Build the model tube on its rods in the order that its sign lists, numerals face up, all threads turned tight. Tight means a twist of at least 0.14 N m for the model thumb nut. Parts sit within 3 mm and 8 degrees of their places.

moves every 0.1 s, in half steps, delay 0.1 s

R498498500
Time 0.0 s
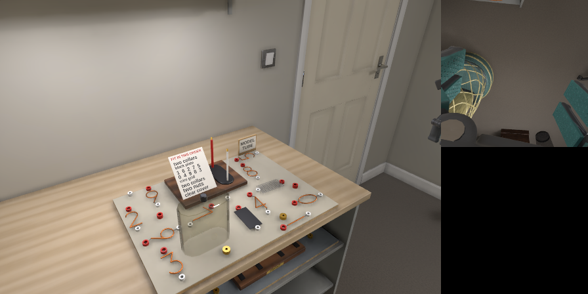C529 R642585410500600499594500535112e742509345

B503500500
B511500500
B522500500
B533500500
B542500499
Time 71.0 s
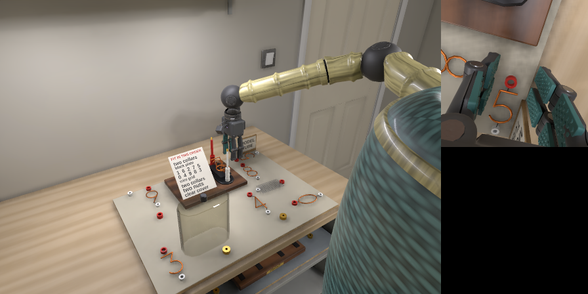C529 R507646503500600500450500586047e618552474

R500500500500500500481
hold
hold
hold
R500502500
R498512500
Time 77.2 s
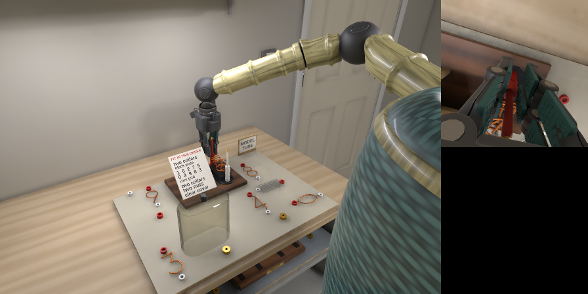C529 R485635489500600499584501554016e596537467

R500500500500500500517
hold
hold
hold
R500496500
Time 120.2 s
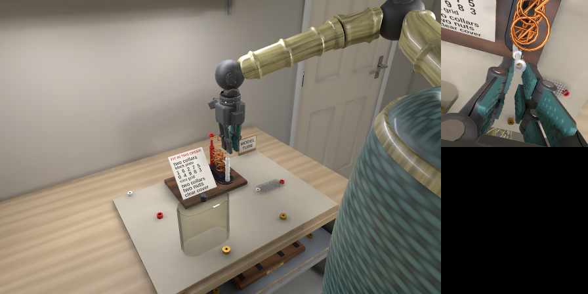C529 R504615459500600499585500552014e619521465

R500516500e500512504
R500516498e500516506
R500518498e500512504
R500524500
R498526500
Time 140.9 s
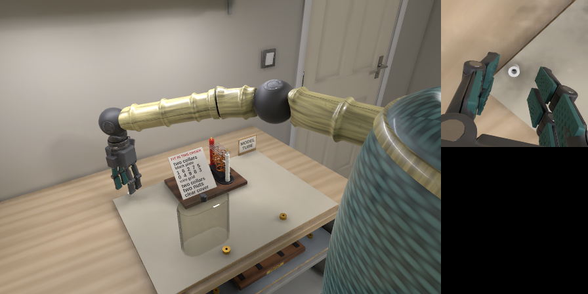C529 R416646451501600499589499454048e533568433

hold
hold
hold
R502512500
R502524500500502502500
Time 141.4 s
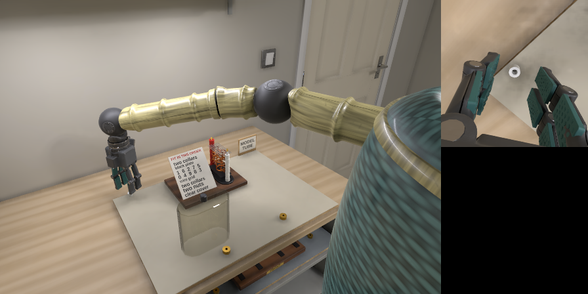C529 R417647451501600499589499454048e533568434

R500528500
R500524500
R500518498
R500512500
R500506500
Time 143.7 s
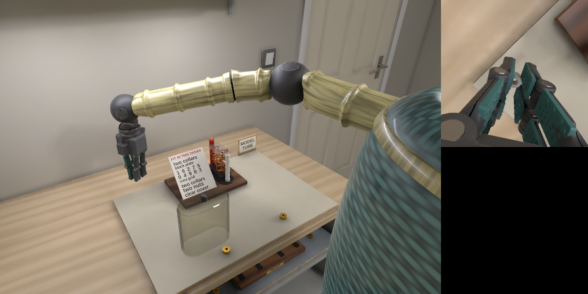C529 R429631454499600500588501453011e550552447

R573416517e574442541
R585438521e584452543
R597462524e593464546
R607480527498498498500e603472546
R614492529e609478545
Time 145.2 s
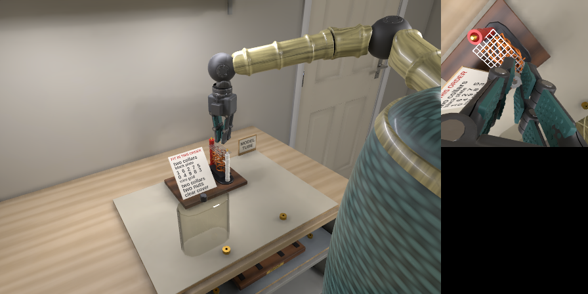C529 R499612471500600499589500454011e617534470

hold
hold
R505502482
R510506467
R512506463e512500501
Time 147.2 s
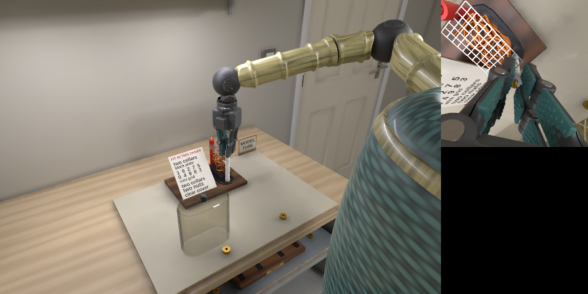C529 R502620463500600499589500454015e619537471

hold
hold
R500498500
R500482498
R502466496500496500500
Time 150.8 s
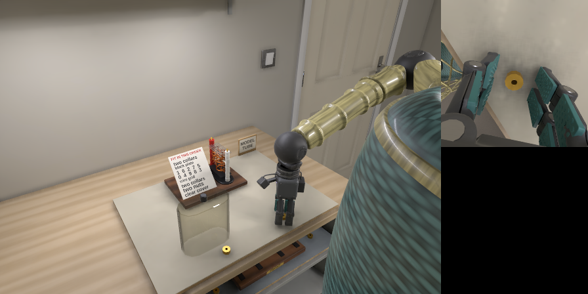C529 R544653420500600499514501599049e645559474

hold
hold
hold
hold
hold
R498496500
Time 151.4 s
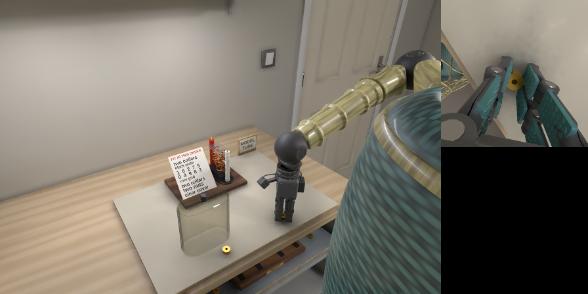C529 R544653420500600499514501599017e645559474

R494482504500494500500
R489464513500486500500
R474446532500464500500e496464496
R457436551500440500500e488462495
R446434561500426500500e484464497
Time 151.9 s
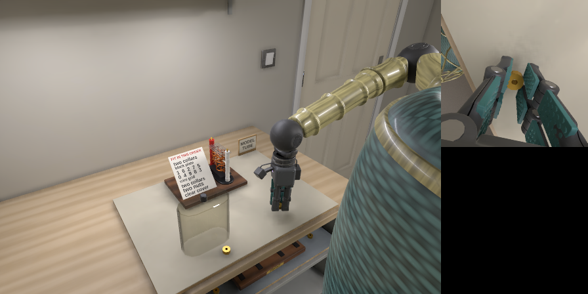C529 R538642427500600499487501599017e644552473

R442430565500420500500e478466497
R444430565502420500500e478474499
R444432567502420500500e474476498
R442432569500418500500e470478498
R440430568500416500500e464480498
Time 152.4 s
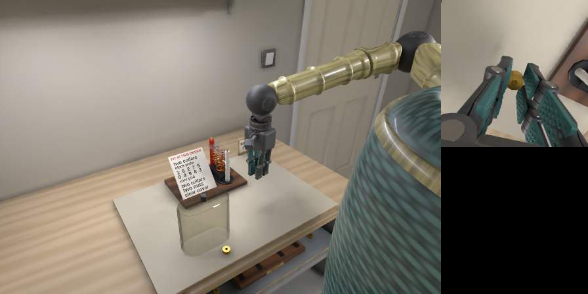C529 R522623445501600499422501562017e637544472

R440432568502416502500e464484498
R440436568502416502500e460492500
R442454571502416500500e456502501
R440476570502416500500e450514503
R438496570502414502500e448520503
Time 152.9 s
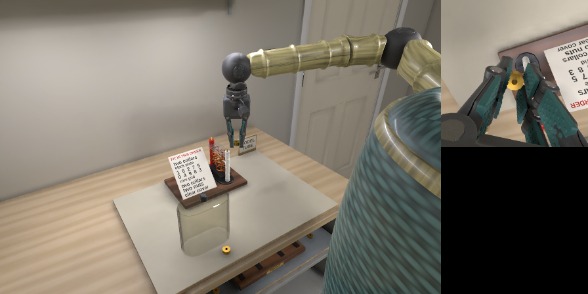C529 R506609464500600499401500488017e625544472

R440506568502416502500e446526503
R444510565502420500500e448526501
R450512559502426500500e450522499
R461512546502442500500e458522499
R472510530502462502500e476512499
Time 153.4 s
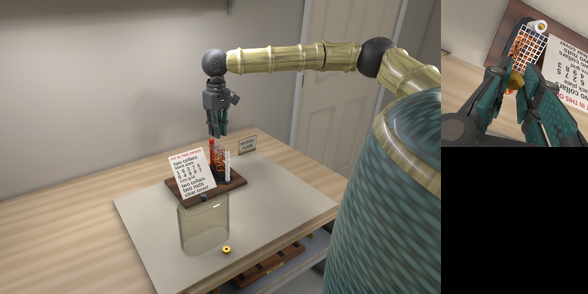C529 R491611481501600499432499427017e611550472

R487508515502480502500e488506499
R496502504
hold
hold
R494506508
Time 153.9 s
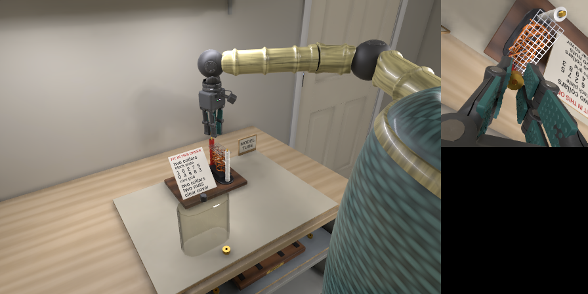C529 R490611483500600500439499421017e610551472

R489512513500498498500
R489514511
R494514506500500500500
R498514500
R500512498
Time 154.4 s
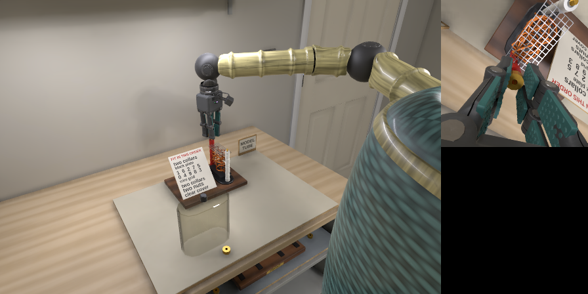C529 R488615485500600499439500421017e607552472

R500508498
hold
R500500498
hold
R500500498500502500490
R500500498500508500500
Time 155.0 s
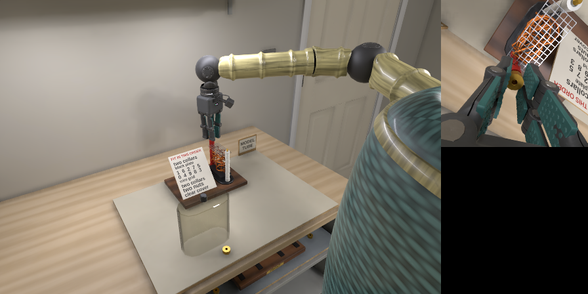C529 R488616485500600500439500421017e607552472

R500502498500520500500
R500502498500542500500
R500500498500560500500
R500502498500568500500
R500502498500570500500
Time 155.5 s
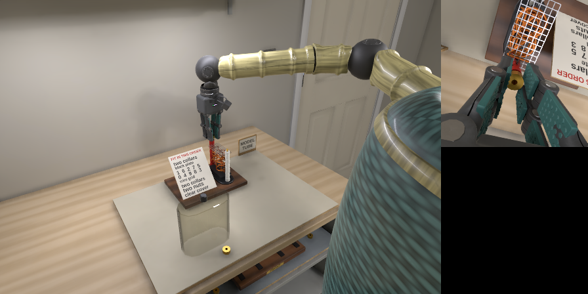C529 R488616485500600500412500453017e607549472

R500502498500570500500
R500502498500572500500
R500502498500570500500
R500502498500570502500
R500502498500570502500
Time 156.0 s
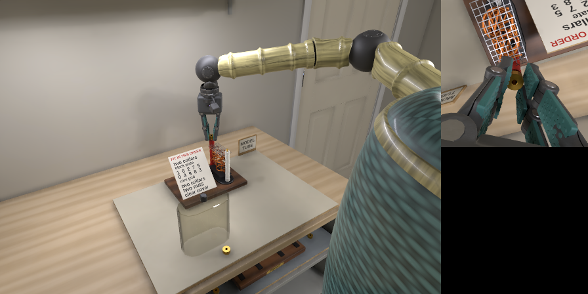C529 R488616485500600500402500518017e606543470

R500502498500572500500
R500502500500572500500
R500502500500570500500
R500502500500570500500
R500502500500570500500
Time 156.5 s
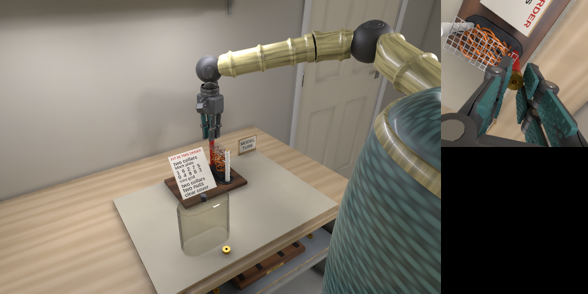C529 R488616485500600500434500575017e605536468

R500502500500570500500
R500502500500570500500
R500502500500570500500
R500502500500570500500
R500502500500570500500
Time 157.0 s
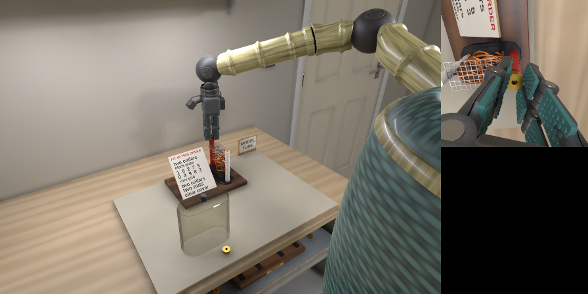C529 R488616485500600500495500600017e602528465

R500502500500570500500
R500502500500570500500
R500502500500572500500
R500502500500572500500
R500502500500570500500
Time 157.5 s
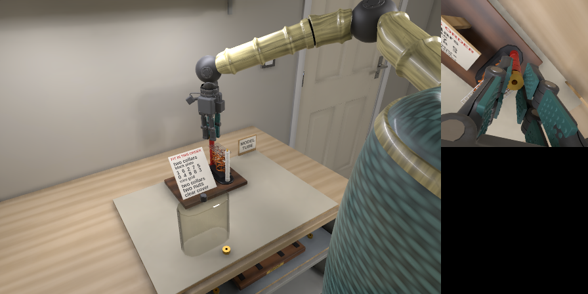C529 R488616485500600500558500581017e599520461

R500502500500570500500
R500502500500570500500
R500502500502570500500
R500500500502570500500
R500502500500570500500
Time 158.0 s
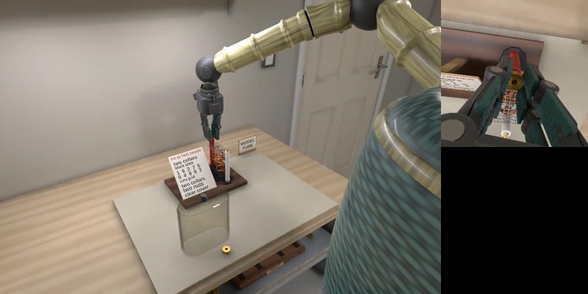C529 R488616485500600500596500527017e594511456

R500502500500570500500
R500502500500570500500
R500500500500570500500
R500502500502568500500
R500502500502570500500
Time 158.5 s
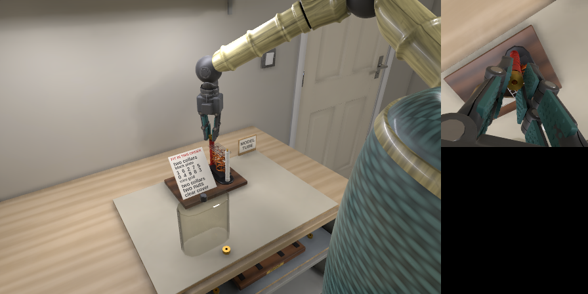C529 R488617485500600500593500462017e588503449

R500502500500570500500
R500500500500570500500
R500502500500570500500
R500502500500570500500
R500502500502570500500
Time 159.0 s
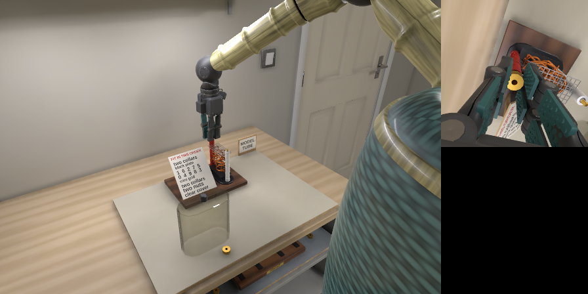C529 R488617485500600499549499413017e580496440

R500500500500570500500
R500500500500556500500
R500500500502528498500
hold
R500500500500500500500
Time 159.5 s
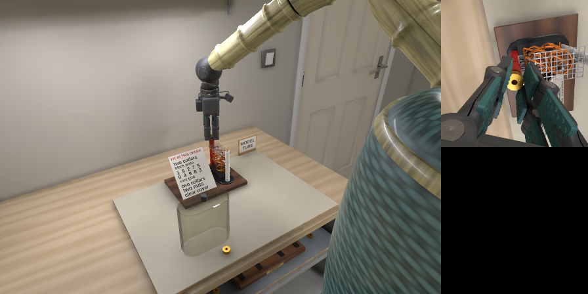C529 R488617485500600500512500401017e574493434

hold
R500500500500496500511e507504508
R500500500500486500500e511506513
R500500500500464500500
R502502500500430500500e530520532
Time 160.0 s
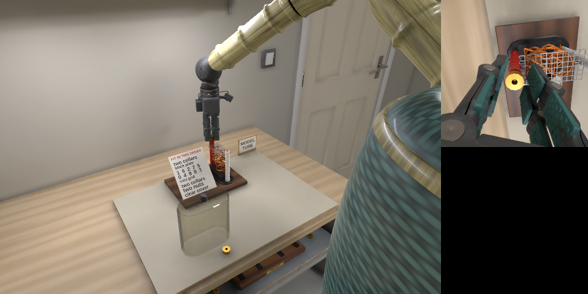C529 R488617485500600500525500403028e576494437

R500502498500404500500
R500500500500396500500e543532545
R500500500500394498500
R500500500500394498500e537538542
R498500498500394500500
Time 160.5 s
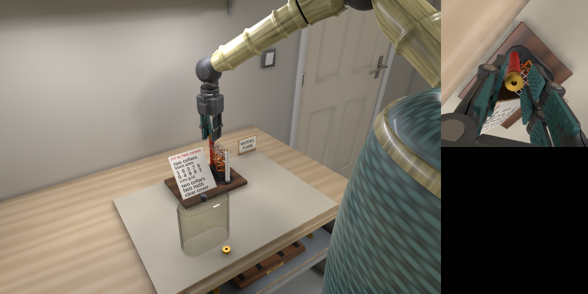C529 R488617485501600500594499465028e587502448

R500500500500394500500e534538536
R500500500500396500500
R500502500498394498500e528540532
R500500500500394498500
R500502500500394500500e524538528
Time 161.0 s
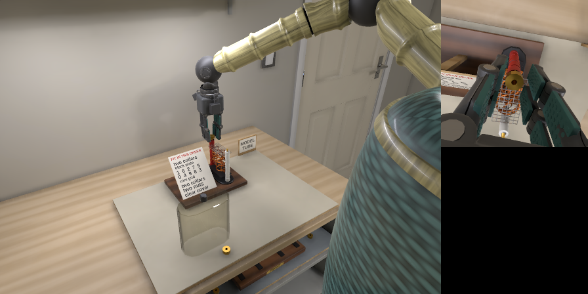C529 R488617485500600500580500560028e595512456

R500500498500396500500
R500500498500394500500e521540523
R498502498500394500500
R500502500500394498500e517538519
R500500500500394498500
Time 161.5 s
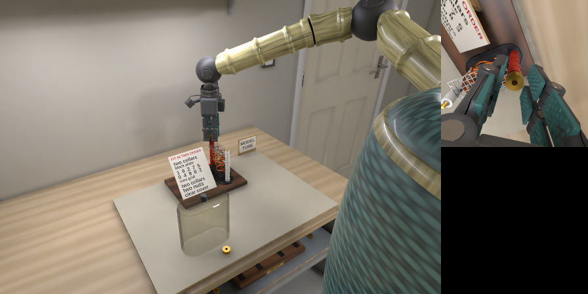C529 R488617485500600500492500600028e600522463

R500500500500394500500e513534517
R500500500500396500500
R500500498500394500500e511532515
R498500498500394500500
R500500500500394498500e507534512
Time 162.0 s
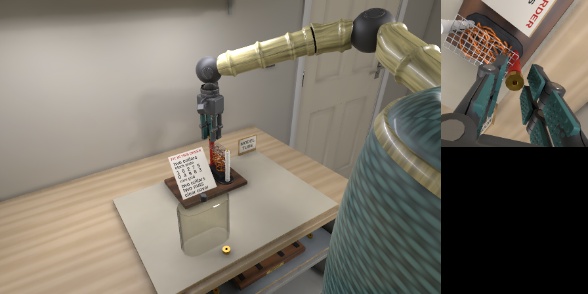C529 R488617485500600500412500547028e603531466

R500500500500396498500
R500500500500396500500e507524508
R500500498500398500500e507526508
R500500498500400500500
R498500498500412500500e504520506
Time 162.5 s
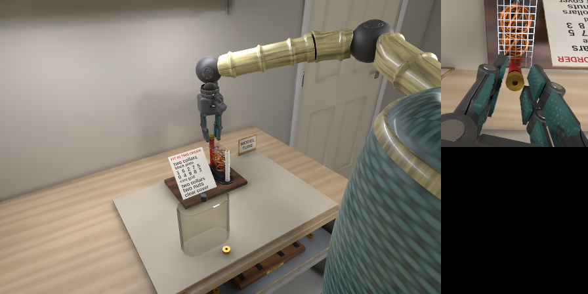C529 R488617485500600500411500454028e605538469

R500500500500448500500
hold
R500500500
hold
R500500500500504500472
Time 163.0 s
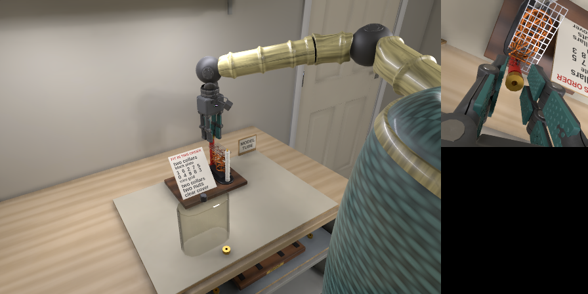C529 R488617485500600500424499435028e605539469

R500500500500512500500
R500500498500528500500
R500498498500560500500e498486496
R500498498500588500500
R500498498500600500500e494480494
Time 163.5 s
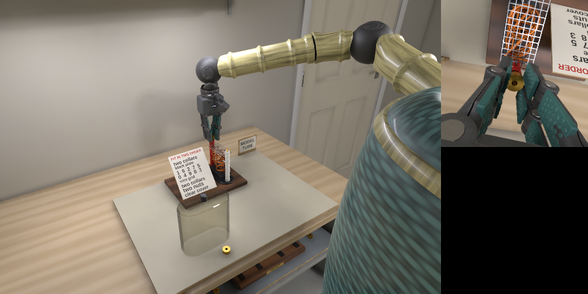C529 R488617485500600500404500472017e605536468

R500498498498602500500
R500498498498602500500e495476492
R500498498500604500500
R500498498500606500500e493472490
R500498500500608500500
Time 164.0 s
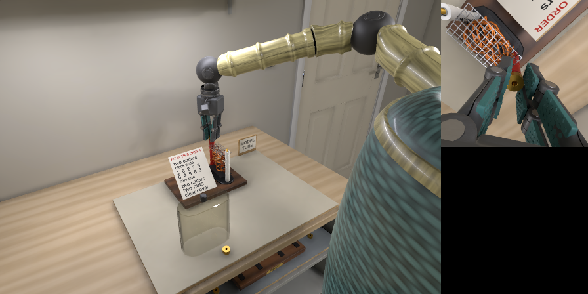C529 R488617485499600499424500565017e603529466

R500498500500606500500e491470487
R500498500500606500500
R500498500500606500500e489470485
R500496500500608500500
R500496500500608502500e485464481
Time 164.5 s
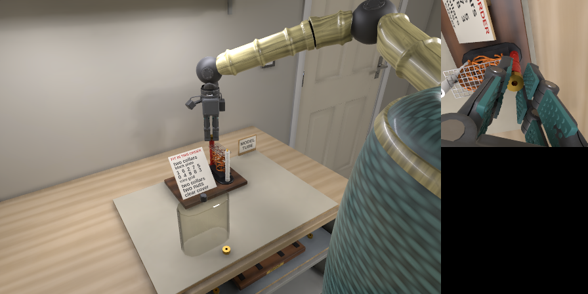C529 R488617485499600499515501599017e600521462

R500496500500606500500
R500496500500606500500e481462477
R500496500500606500500
R500496500500606500500e478462475
R500496500500606500500
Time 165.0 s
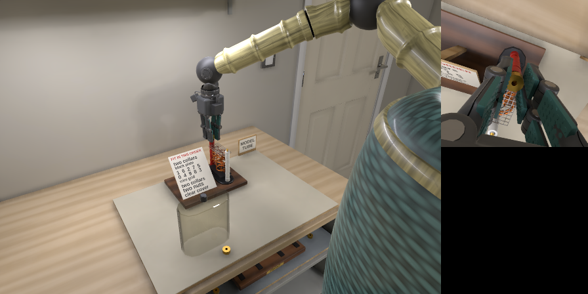C529 R488617485499600500592501540017e594511456

R500496500500606500500e474460468
R500496500500606500500
R500494500500606500500e468462464
R500494500502606500500
R500494500502606500500e464464460
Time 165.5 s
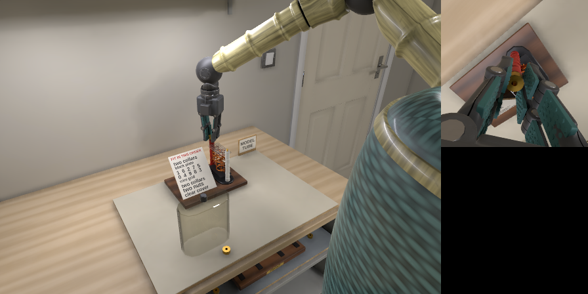C529 R488618485500600500583500444017e585501446

R500494500500606500500
R500494500500604500500
R500494500502598500500e459470455
R500494500502562500500
R500494500502522500500
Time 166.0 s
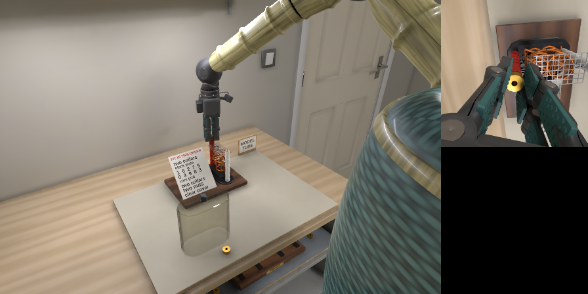C529 R488618485500600500511500401017e576494437

hold
hold
R500494500500490500511
R500494500500476500500
R500494498502442498500
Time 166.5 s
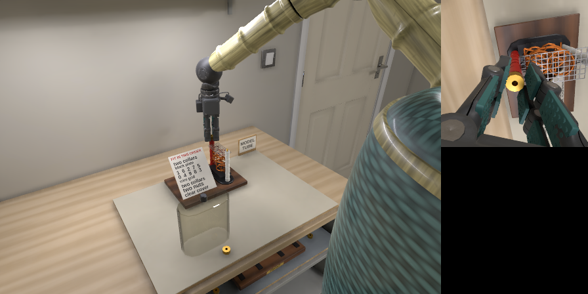C529 R487617485499600499518500402028e577494437

R500500498502410498500e534524536
R500502500500396500500
R502504502500394500500e543534545
R502502498500394500500
R500500498500394500500e538536538
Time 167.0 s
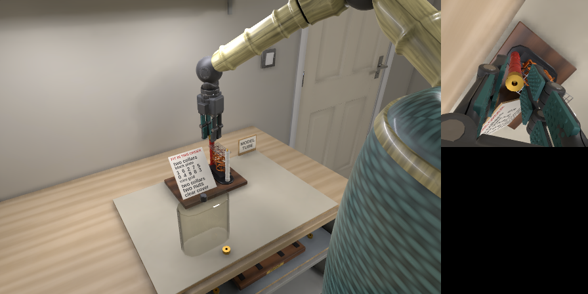C529 R488617485499600500590501456028e587502448

R498500500502394500500e536540538
R500500500502394498500
R500500500500394498500e528540532
R498500498500392500500
R500502498500394500500e524540528
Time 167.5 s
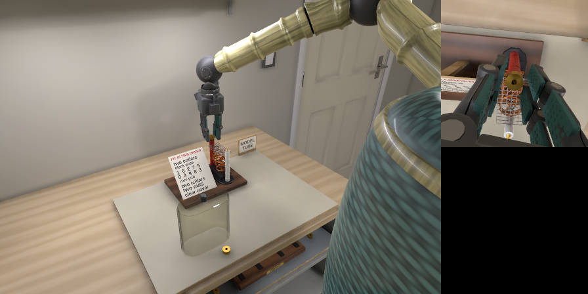C529 R487617485499600500584501554028e595512457

R500500500500394500500e522540525
R500500500500394498500e519540523
R500500500500394498500
R500502498500394500500e517536519
R500500498500394500500
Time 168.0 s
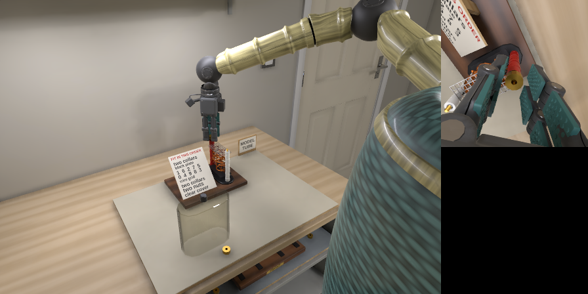C529 R488617485499600499499501600028e601522463

R500500500502394500500e513536517
R498500500502394500500
R500502498500396500500e509532513
R500500498500398500500e509532513
R500500500500398500500
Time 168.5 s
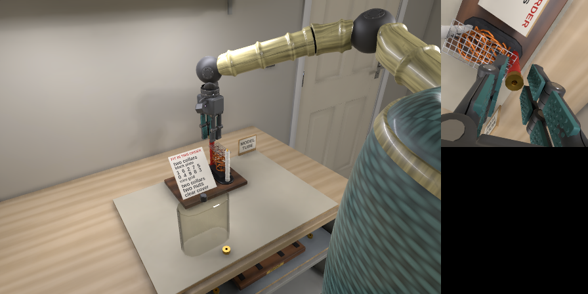C529 R488617485499600499416500554028e604531467

R500500500500398500500e505528510
R500500498502398498500
R498500498502398500500e504524508
R498498498500400500500
R500502500500398500500e504528508
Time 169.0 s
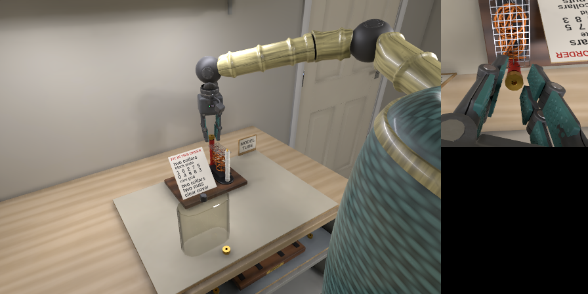C529 R488617485500600499408499461028e605538469

R500500500500424500500
R500500500500468500500
hold
hold
R500500500500510500472
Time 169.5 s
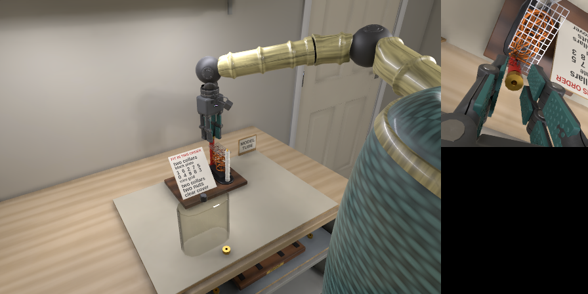C529 R488617485500600499426499433028e605540470

R500500500500524500500
R500498498500554500500e496492498
R500498498500584500500
R500498498500598500500e494478494
R500498498500602500500
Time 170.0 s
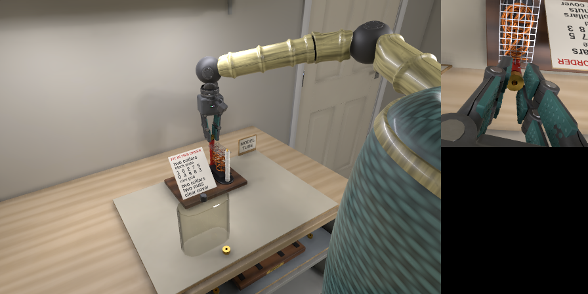C529 R488617485500600499401500485018e605536469

R500498498500604500500e493476492
R500498498500604500500
R500498498498606500500e493472490
R500498498498606500500e491472489
R500498498500606500500e491472489
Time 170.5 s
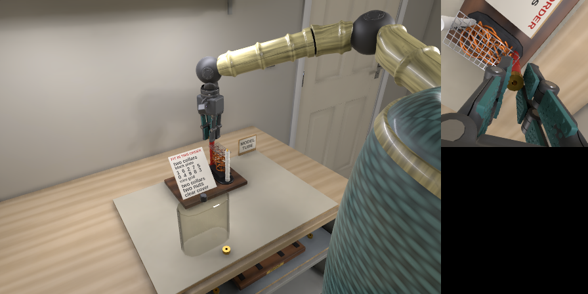C529 R488617485499600499433500574017e603529466

R500498498500606500500
R500498500500606500500e489468485
R500498500500606500500
R500498500500606500500e487468483
R500496500500606500500
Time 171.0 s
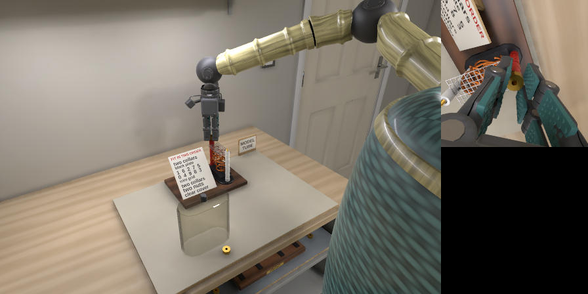C529 R488617485499600500527501596017e599520462

R500496500498606500500e483464479
R500496500500606500500
R500496500500606500500e479464477
R500496500500606500500
R500496500500606500500e476460470
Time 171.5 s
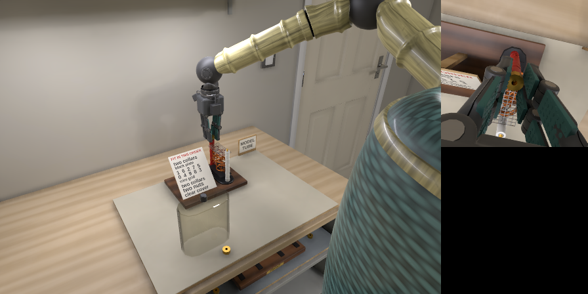C529 R488617485499600499596501529017e594510455

R500496500500606500500
R500496500500606500500e470460466
R500496500500606500500
R500496500500608500500e464462460
R500494500500606500500
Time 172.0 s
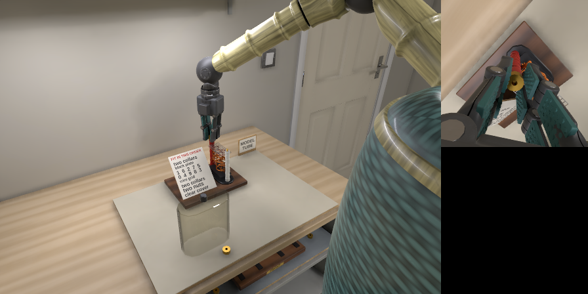C529 R488617485499600499575500434017e585500446

R500494500500606500500e461466456
R500494500500604498500e461470458
R500494500500570498500
R500494500502526498500
hold
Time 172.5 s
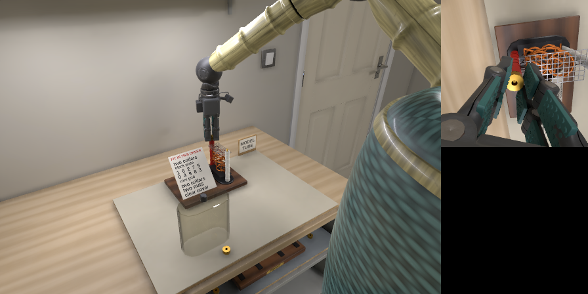C529 R488618485500600499513499401017e577494437

R500494500500500500500
hold
R500494500500500500511
R500494500500492500500
R500494500500482500500
R500502498500450500500e523514521
